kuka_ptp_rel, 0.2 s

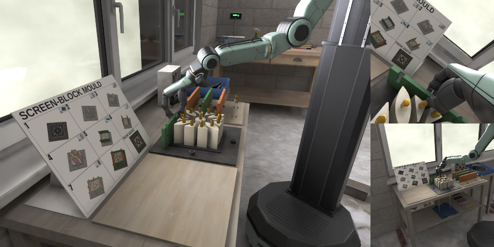R joints 28 26 55 -20 -48 35, 648 -335 97, 1 1 -100, 60 -80 0, 6, tips 19 43 148, 30 69 150, 8 69 150, -14 51 67. Torso joints 817. Base. Camera 1216 416 466, -59 -71 -40, -77 63 2

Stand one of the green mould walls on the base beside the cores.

PTP_REL {A1 0.01, A2 0.06, A3 -0.35, A4 -0.08, A5 0.27, A6 0.12}
GRIP(0.0)
